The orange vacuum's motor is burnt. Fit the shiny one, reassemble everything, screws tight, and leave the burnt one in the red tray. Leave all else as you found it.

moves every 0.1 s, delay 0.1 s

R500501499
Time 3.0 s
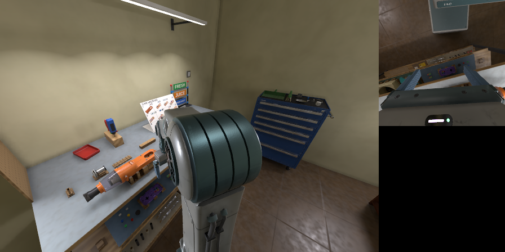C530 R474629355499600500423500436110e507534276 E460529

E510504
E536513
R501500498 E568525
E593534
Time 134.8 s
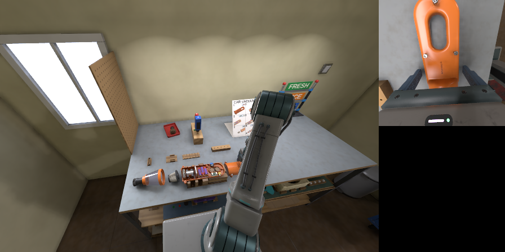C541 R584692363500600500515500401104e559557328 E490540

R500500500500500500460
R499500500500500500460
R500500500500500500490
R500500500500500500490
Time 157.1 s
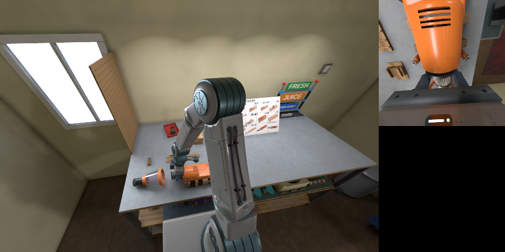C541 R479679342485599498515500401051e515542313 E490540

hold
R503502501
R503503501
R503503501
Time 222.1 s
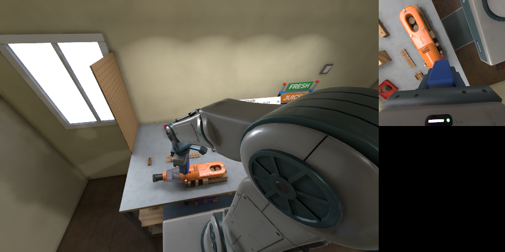C540 R491637330505600506478507403042e525528264 E490540

R501499497
R501498497
R501495497
R501493498
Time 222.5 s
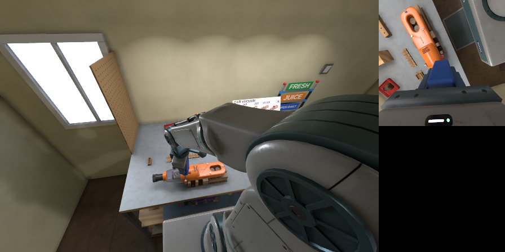C541 R491636328506599509479510403042e526528260 E490540

R500494499
hold
R500499500
hold
hold
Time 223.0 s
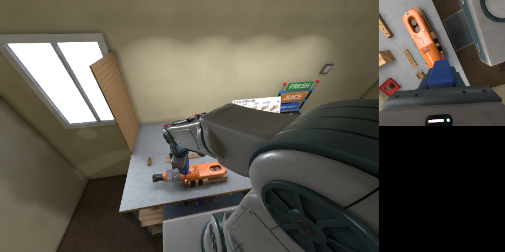C541 R491635328507599509479510403042e526528259 E490540

hold
R500491499
R500482499
R507478501499498501500
R516481505498494501500
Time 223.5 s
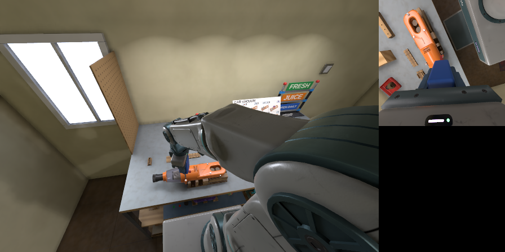C541 R492629328506599508480509403042e527529255 E490540

R528489511497490500500
R538497516497488500500
R546501519496485501500
R550501520496484501500
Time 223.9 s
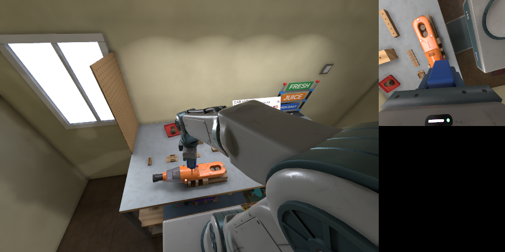C541 R505626333504600505494505400042e528529255 E490540

R546502518496485500500
R537505515497488500500
R523509510498492500500
R511511505
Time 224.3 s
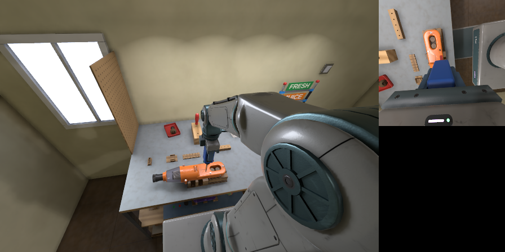C541 R522628340502600501514500401042e529528263 E490540

R503507501500499499500
hold
hold
hold
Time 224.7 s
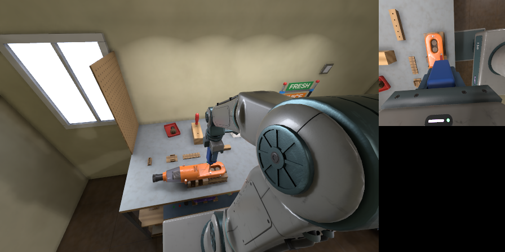C541 R524631341503600500516500401042e529528264 E490540

hold
R503501501
R508503503
R510506503
R506508502
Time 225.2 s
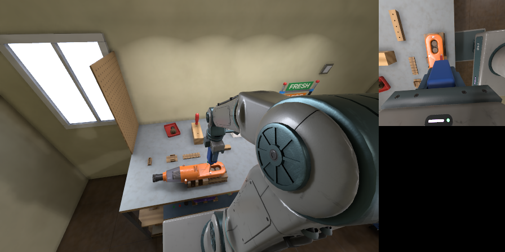C541 R527633342503600500516500401042e529528266 E490540

R502509500
R500509499
R500510499
R500509500
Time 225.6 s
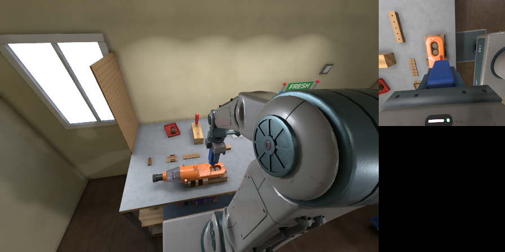C540 R527635342503600501516500401042e529528268 E490540

R500507500
R500506499500501500500
R500506499
hold
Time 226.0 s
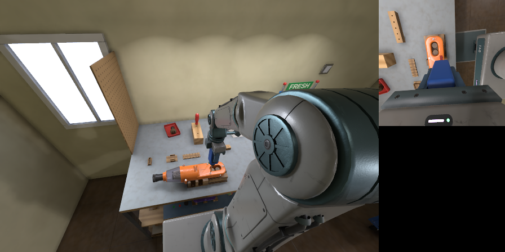C540 R527635342503600501515500401042e529528268 E490540

hold
hold
R500506500
R500506500500501500500
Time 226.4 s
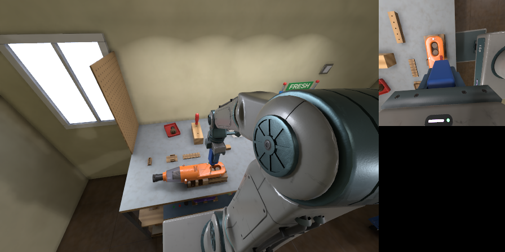C540 R527635342503600501515500401042e529528268 E490540

hold
hold
hold
hold
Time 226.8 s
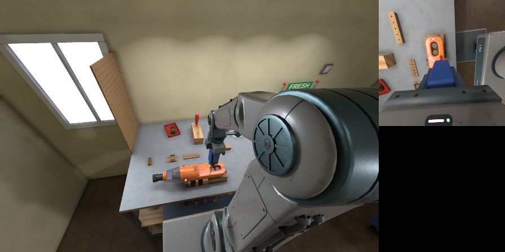C541 R527635342503600501515500401042e529528268 E490540

R500506500
R500506500500501500500
hold
hold
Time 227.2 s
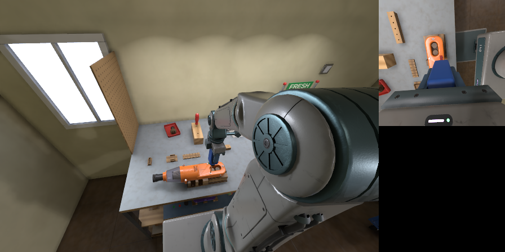C540 R527636342503600501514500401042e529528268 E490540

hold
R500506500
R500506500500501500500
hold
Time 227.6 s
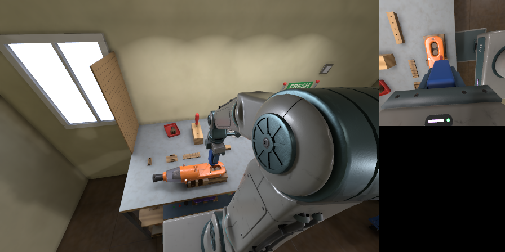C540 R527636342503600501513500401042e529528269 E490540

hold
hold
R500506500
hold
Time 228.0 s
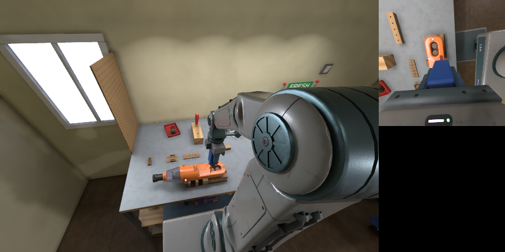C541 R527636342503600501513500401042e529528269 E490540

R500505500500501500500
hold
R500506500
hold
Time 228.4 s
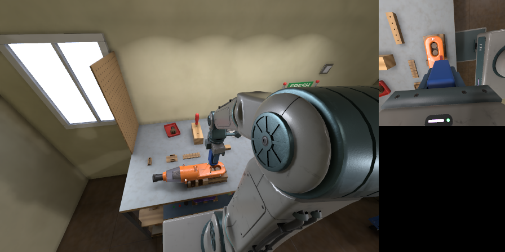C540 R527636342503600500513500401042e529528269 E490540

hold
hold
R500506500500503500500
hold
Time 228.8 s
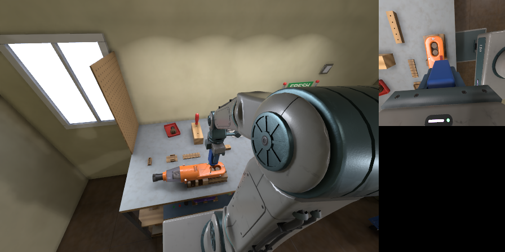C540 R527636342503600500515500401042e529528269 E490540

hold
hold
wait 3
R500506499500504500500
hold
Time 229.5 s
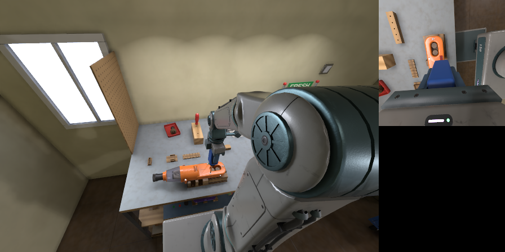C541 R527636342503600500514500401042e529528269 E490540

hold
R501506500500496500500
R501505500500490500500
R500502500500491500500
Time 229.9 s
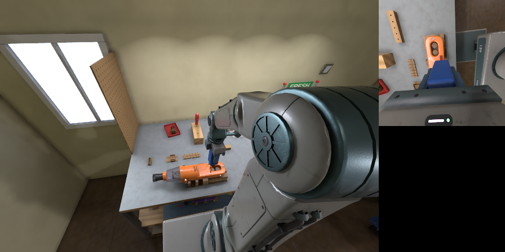C541 R527636342503600501520500402042e529528269 E490540

R500499500
R500496500
R500493500
hold
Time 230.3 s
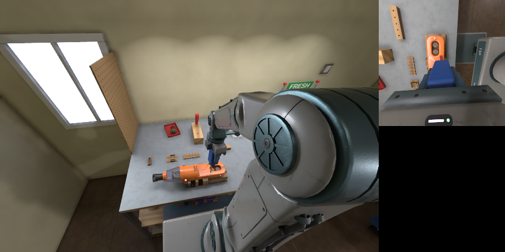C541 R527635342503600501523500403042e529528267 E490540

hold
hold
R501491501
R504483502500501500500
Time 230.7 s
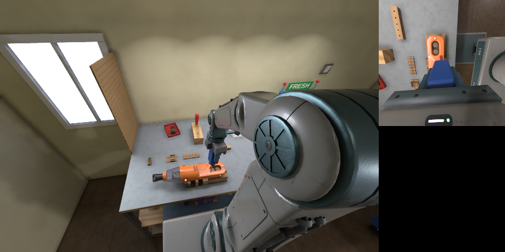C541 R527632342503600501523500403042e529528267 E490540

R513486507500502500500
R524493514500503500500
R532497520500504500500
R534498521500505500500
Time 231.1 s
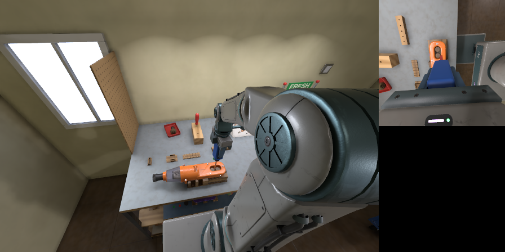C541 R538630349503600501518500402042e529528270 E490540

R526502516500504500500
R515505509
R506504503
hold
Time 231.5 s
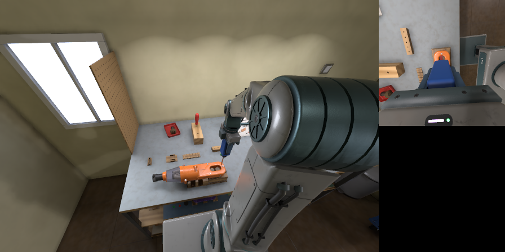C541 R544631352503600500516500401042e531529276 E490540

hold
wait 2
R503501501
R508503502500501500500
R510506502
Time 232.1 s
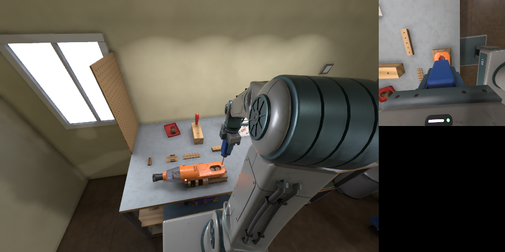C541 R546632353503600500515500401042e531529277 E490540

R506508501
R501509500
R499509500
R500509500
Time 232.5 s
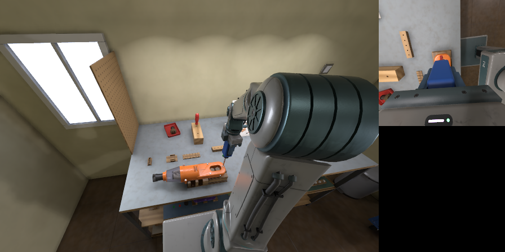C540 R547635353503600500515500401042e531529280 E490540

hold
R500508500500501500500
R500507500
hold
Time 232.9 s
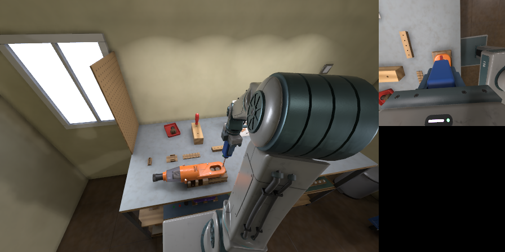C540 R547635354503600500514500401042e531529280 E490540

R500506500
hold
R500506500
hold
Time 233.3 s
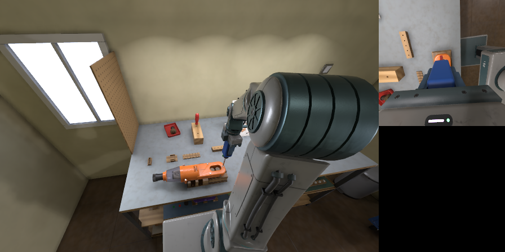C540 R547635353503600500514500401042e531529280 E490540

R500506499
R500506500500501500500
R500506500
R500507500
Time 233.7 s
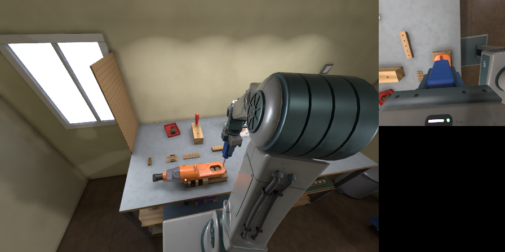C540 R547635353503600500513500401042e531529280 E490540

hold
hold
hold
R499506500500501499500
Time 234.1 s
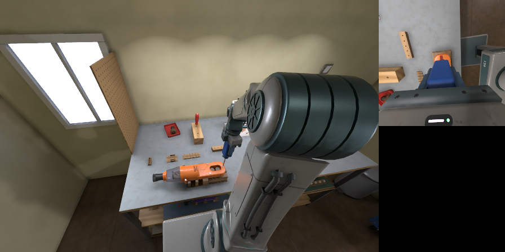C541 R547636353503600500513500401042e531529280 E490540

hold
R500506500
hold
R501506500
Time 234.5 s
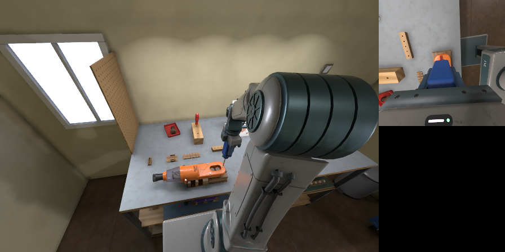C541 R547636353503600500513500401042e531529281 E490540

R500507500
R500506500501501500500
R500506500
R500506500
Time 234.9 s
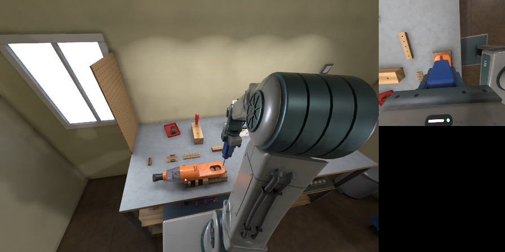C540 R547636353503600500512500401042e531529281 E490540

R500506500
R500506500
R500506500500501500500
hold
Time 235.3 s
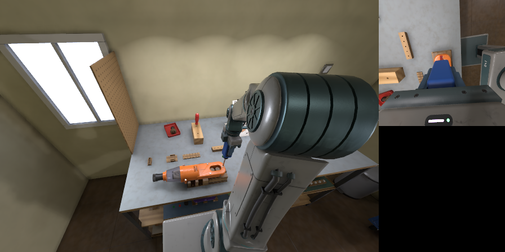C540 R547636353503600501512500401042e531529281 E490540

hold
R500507500
R500499501500500500500
hold
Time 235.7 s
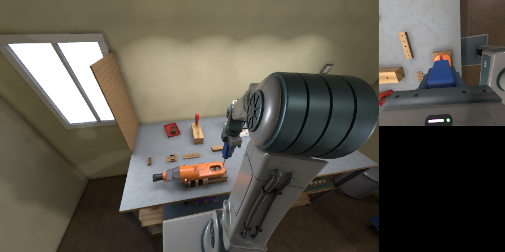C541 R547636353503600500515500401042e531529280 E490540

hold
hold
hold
R500500500500495500500
R500499500500490500500
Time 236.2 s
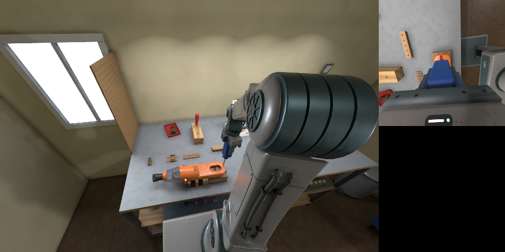C541 R547636353503600500515500401042e531529280 E490540

R500498500500491500500
R500497500
R500496500
R500494500
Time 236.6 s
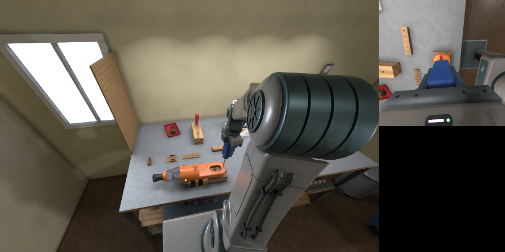C541 R547636353503600501525500403042e531529280 E490540

hold
hold
hold
R499490500
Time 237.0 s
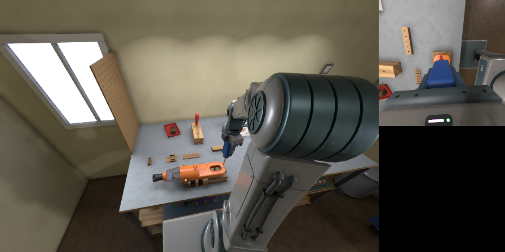C541 R547635353503600501525500403042e531529279 E490540

R498480502
R494474512501501500500
R488475525500502500500
R482486539500503500500
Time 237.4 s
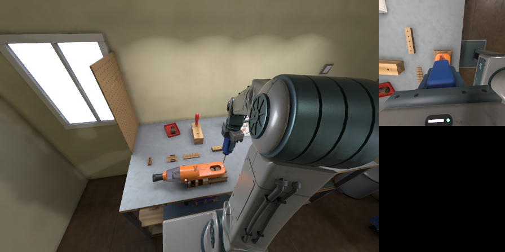C540 R545626357503600501524501403042e531529279 E490540

R478498549500503500500
R475503553500503500500
R475504555501504500500
R474504555501504500500
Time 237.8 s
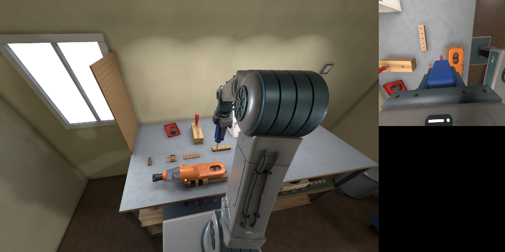C541 R535625377503600500519500402042e529534298 E490540

R474504556501503500500
R474504556501503500500
R475503556501504500500
R475503556501504500500
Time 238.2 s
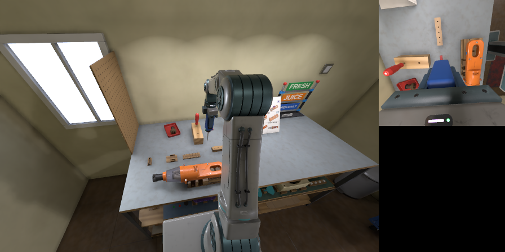C541 R523627404503600500513500401042e525544319 E490540

R475504554501503499500
R478508547501503499500
R482512538501503500500
R490514523
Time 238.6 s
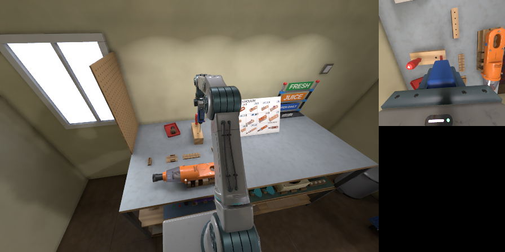C541 R514631423504600500509500400042e521560337 E490540

R496514510
R499508502
hold
hold
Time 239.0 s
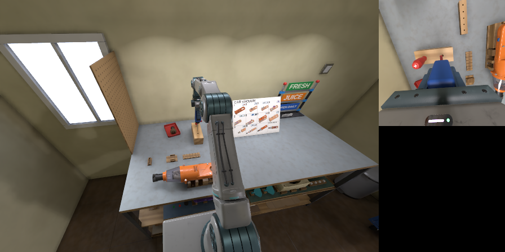C541 R512636427503600501508501400042e520563340 E490540

hold
hold
R501500499
R502502498
R503503498
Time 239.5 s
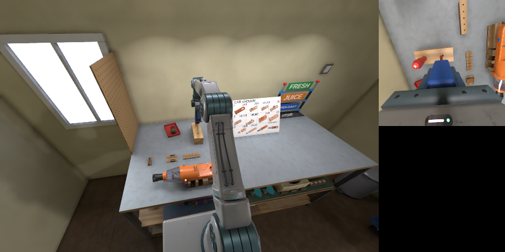C541 R512637427503600501508501400042e520563340 E490540

R503503498499499500500
R503503498
R502504498
R501504499
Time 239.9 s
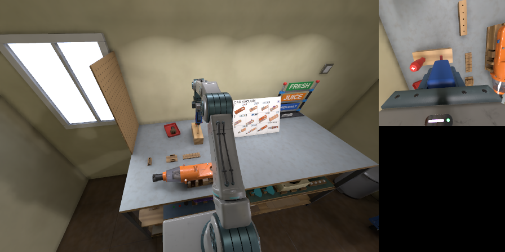C541 R513638426503600500509500400042e521563340 E490540

R500504500
R500505500
R500505499
R500505499
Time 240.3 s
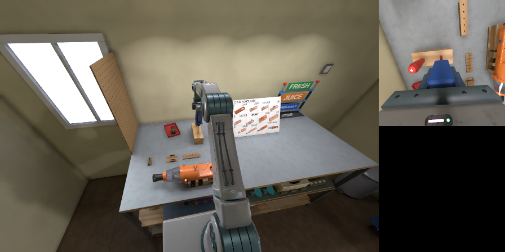C541 R513641426503600501509500400042e521563340 E490540

R500504499
R500505500
hold
R501501499
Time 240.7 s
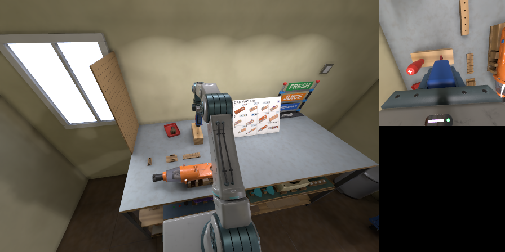C541 R513643426503600500509500400042e521564340 E490540

hold
R500499499
hold
R500503499
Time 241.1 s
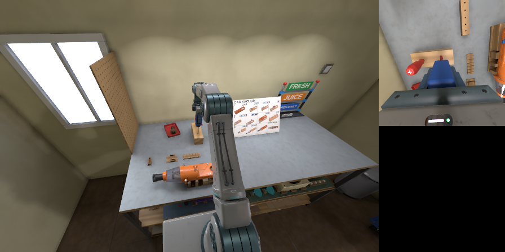C541 R513643426503600500509500400042e521564340 E490540

R500510499
R500517499
R500522500
R500521499
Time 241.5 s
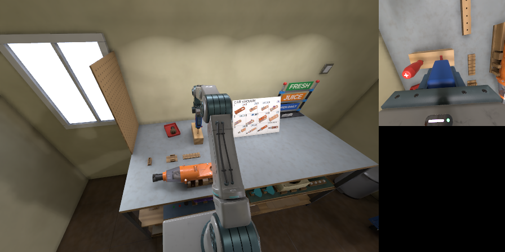C541 R513650426503600501509500400042e521566342 E490540

R501515499
R500507499
R500502499
hold
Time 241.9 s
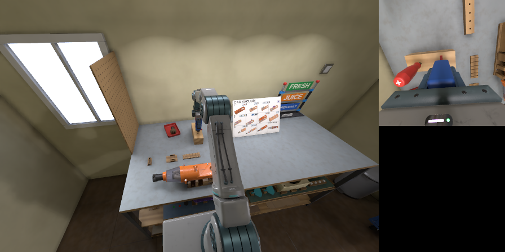C541 R513655426503600501509500400042e520567343 E490540

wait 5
R501500499500500500526
hold
R500499499
hold
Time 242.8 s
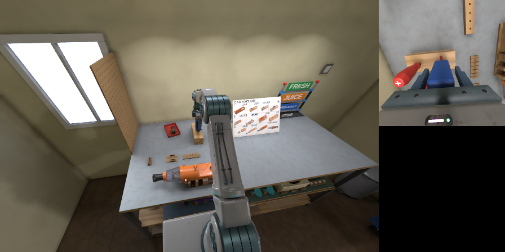C541 R514655426503600501509501400068e521567343 E490540

hold
hold
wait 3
R500500501
hold
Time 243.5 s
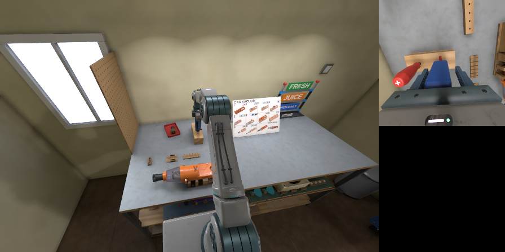C541 R513655426503600501509500400068e520567343 E490540

hold
hold
R508496500500500500503
R517491501500500500511
R527486501500501500500
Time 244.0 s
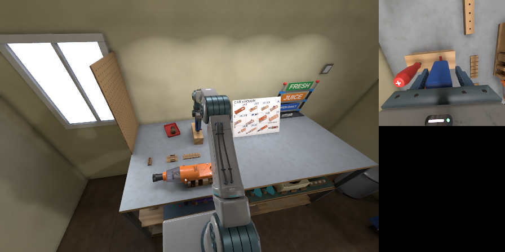C541 R516654426503600501509500400079e522566342 E490540

R531484499500504501521
R524489492500512502500e508489492
R513496483500521503510
R502502476501528504500
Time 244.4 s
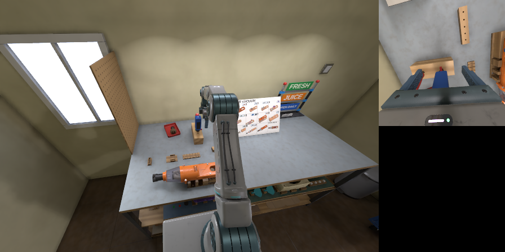C541 R526649424501600500496500400110e526562339 E490540

R499505473502533505500
R497507473502534505500
R495510474503534505500
R492515477503534505500
